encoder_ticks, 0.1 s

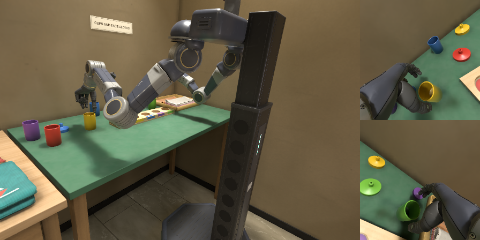R joints 5 44 -15 74 5 -80 10, 646 -164 110, 0 0 -100, 100 0 0, 80, tips 15 -1 124, 24 94 125, 6 95 125, -10 40 67, -21 39 59. L joints 56 50 -59 87 39 -74 10, 577 331 111, 1 0 -100, -100 0 -1, 80, tips 15 0 124, 24 -94 125, 6 -95 125, -10 -40 66, -22 -39 60. Torso joints 576. Base. Camera -380 798 417, 59 -74 -33, -77 -64 7
2105,2550,1881,2887,2101,1142,2162,80,15,-1,124,24,94,125,6,95,125,-10,40,67,-21,39,59,2687,2622,1382,3033,2488,1203,2157,80,15,0,124,24,-94,125,6,-95,125,-10,-40,66,-22,-39,60,576,0,0,2048

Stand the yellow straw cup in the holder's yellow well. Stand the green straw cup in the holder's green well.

2104,2550,1880,2882,2101,1144,2162,80,15,-1,124,24,94,126,6,95,125,-10,40,67,-21,40,59,2686,2620,1381,3027,2488,1205,2153,80,15,1,124,24,-94,125,6,-94,125,-10,-41,66,-21,-39,60,576,0,0,2048
